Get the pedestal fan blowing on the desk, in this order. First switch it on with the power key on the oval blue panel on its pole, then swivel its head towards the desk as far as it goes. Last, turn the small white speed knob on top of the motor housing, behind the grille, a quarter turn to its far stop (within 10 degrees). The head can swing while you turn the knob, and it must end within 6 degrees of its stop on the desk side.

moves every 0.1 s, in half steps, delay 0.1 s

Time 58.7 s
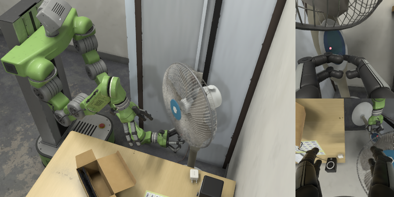C546 R497758453546587483533500594126t518426647i518574647m482574647r482426647e425761492 L552837497599494486487521403000t500500647i518489608m482489609r482511609e447817566

R499498503 L396492484497502504500
L397490508495504507500
L400490527493506508500
L402486541492508511500
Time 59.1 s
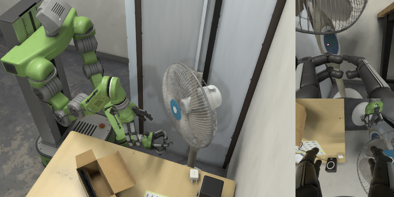C546 R497758453546587483534500594126t518426647i518574647m482574647r482426647e425761492 L531836494599497484485518403000t500500647i518489608m482489609r482511609e434824571

L407480546492508511500
L417460545491508513500
L430438543491506518500
L448414539492506520500
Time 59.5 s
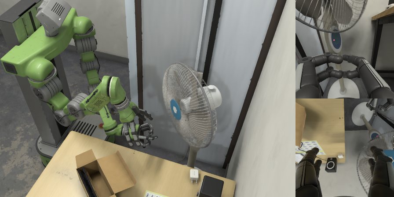C546 R497758453546587483534500594126t518426647i518574647m482574647r482426647e425761492 L512832502597505477477511403000t500500647i518489608m482489609r482511609e422830588

L463404534493508521500
L473396531494508521500
L478394528498506519500
L483392524500506518500
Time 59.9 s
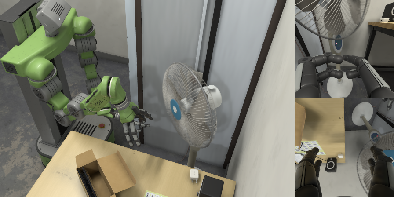C546 R497758453546587483534500594126t518426647i518574647m482574647r482426647e425761491 L503814509594518471470502405000t500500647i518489608m482489609r482511609e418826596

L488392521503508519500
L494396519503508516500
L494404516505508515500
L495418513504506513500
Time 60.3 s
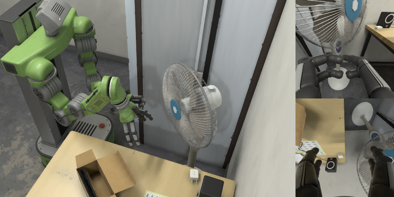C546 R497758453546587483534500594126t518426647i518574647m482574647r482426647e425761491 L500792513589530466465500406000t500500647i518489608m482489609r482511609e420818593

L495434512503504510500
L497460508503502505500
L498484505
L499496503
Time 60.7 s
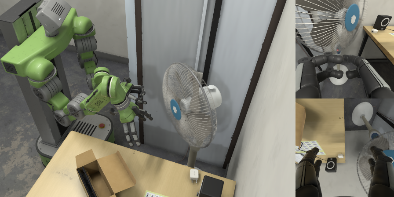C546 R497758453546587483534500594126t518426647i518574647m482574647r482426647e425761492 L499779515585538464461500408000t500500647i518489608m482489609r482511609e423810588

hold
hold
hold
hold
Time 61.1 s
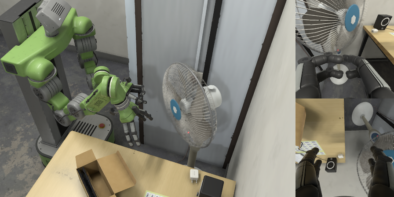C546 R497758453546587483534500594126t518426647i518574647m482574647r482426647e425761492 L499779515585538464461500408000t500500647i518489608m482489609r482511609e423809588

L500500500
hold
hold
hold
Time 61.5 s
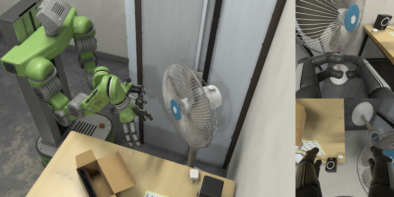C546 R497758453546587483534500594126t518426647i518574647m482574647r482426647e425761492 L499779515585538464461500408000t500500647i518489608m482489609r482511609e423809587

hold
hold
hold
hold
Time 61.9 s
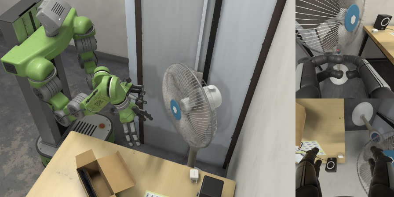C546 R497758453546587483534500594126t518426647i518574647m482574647r482426647e425761491 L499779515585538464461500408000t500500647i518489608m482489609r482511609e423809587

hold
hold
hold
hold
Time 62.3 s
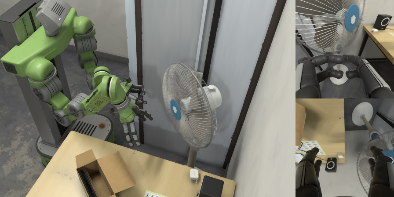C546 R497758453546587483534500594126t518426647i518574647m482574647r482426647e425761491 L499779515585538464461500408000t500500647i518489608m482489609r482511609e423809587

hold
hold
hold
hold
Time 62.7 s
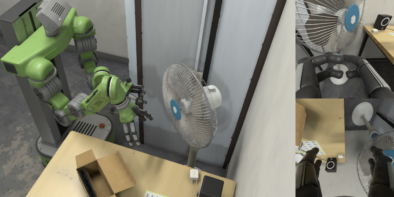C546 R497758453546587483534500594126t518426647i518574647m482574647r482426647e425761491 L499779515585538464461500408000t500500647i518489608m482489609r482511609e423809587

hold
hold
hold
hold
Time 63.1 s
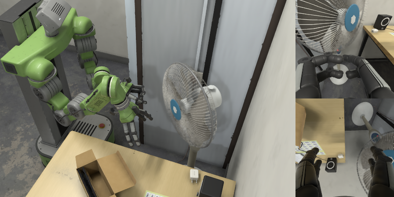C546 R497758453546587483534500594126t518426647i518574647m482574647r482426647e425761491 L499779515585538464461500408000t500500647i518489608m482489609r482511609e423809587

hold
hold
hold
hold
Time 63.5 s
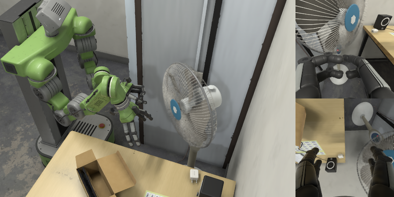C546 R497758453546587483534500594126t518426647i518574647m482574647r482426647e425761491 L499779515585538464461500408000t500500647i518489608m482489609r482511609e423809587

hold
hold
hold
hold
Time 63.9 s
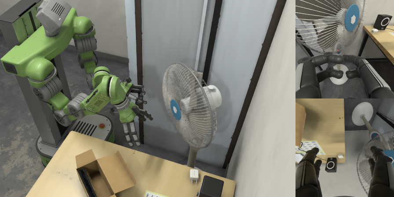C546 R497758453546587483534500594126t518426647i518574647m482574647r482426647e425761491 L499779515585538464461500408000t500500647i518489608m482489609r482511609e423809587

hold
hold
hold
hold
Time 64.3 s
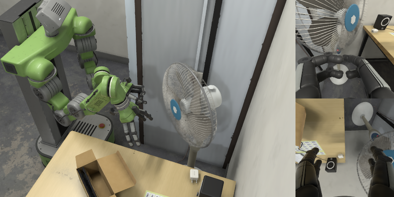C546 R497758453546587483534500594126t518426647i518574647m482574647r482426647e425761491 L499779515585538464461500408000t500500647i518489608m482489609r482511609e423809587

hold
hold
hold
hold
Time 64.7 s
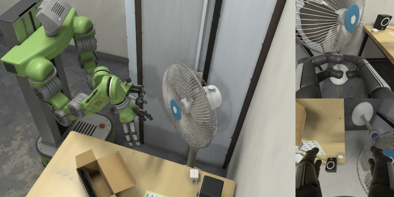C546 R497758453546587483534500594126t518426647i518574647m482574647r482426647e425761491 L499779515585538464461500408000t500500647i518489608m482489609r482511609e423809587

hold
hold
hold
hold
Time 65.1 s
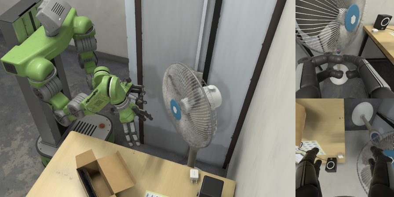C546 R497758453546587483534500594126t518426647i518574647m482574647r482426647e425761491 L499779515585538464461500408000t500500647i518489608m482489609r482511609e423809587

hold
hold
hold
Lt500501501i500500502m500500501r500500501
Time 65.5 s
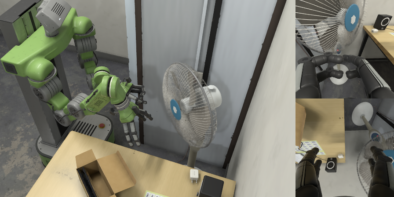C546 R497758453546587483534500594126t518426647i518574647m482574647r482426647e425761491 L499779515585538464461500408000t500500647i518489608m482489609r482511609e423809587

Lt503515505i500495515m500495515r500505515
Lt507537507i500475534m500475534r500525534
Lt512554504i500450536m500450536r500550536
Lt514555496i500448522m500448522r500552522
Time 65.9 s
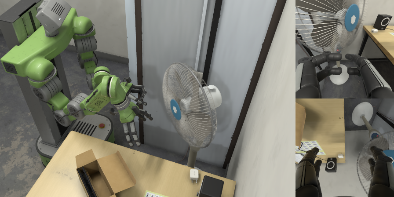C546 R497758453546587483534500594126t518426647i518574647m482574647r482426647e425761491 L499779515585538464461500408017t503516652i518482625m482482626r482518626e423809587

Lt509535494
Lt506520493i500481498m500481498r500518498
Lr500508498
Lt502504498
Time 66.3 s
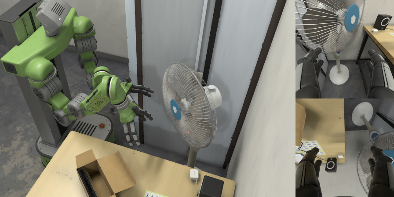C546 R497758453546587483534500594126t518426647i518574647m482574647r482426647e425761491 L499779515585538464461500408123t516570648i518431648m482431648r482569648e423809587

hold
hold
hold
R498494501 L499494503
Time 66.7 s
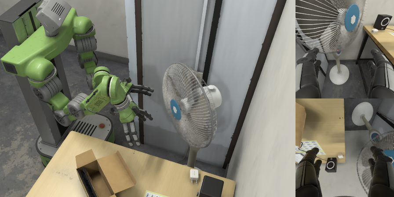C546 R497758453546587483534500594126t518426647i518574647m482574647r482426647e425761491 L499779515585538464461500408126t518574646i518426647m482426647r482574647e423809587

R498486501e502488499 L499486503e502490499
R499476503e502478499 L499478503e502480499
R497468504e502470499 L496468502e500470500
R497460504e502462499 L496460502e502464499
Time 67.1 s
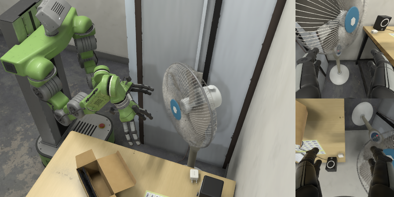C546 R497756453546587483534500594126t518426647i518574647m482574647r482426647e425758491 L499776515585538464461500408126t518574646i518426647m482426647r482574647e424807587

R499452503e502454499 L499452503e503458496
R499448503e504450498 L501450502e503454496
R499448503e504450498 L499448503e502452499
R498448501e502452499 L498450501e502452499
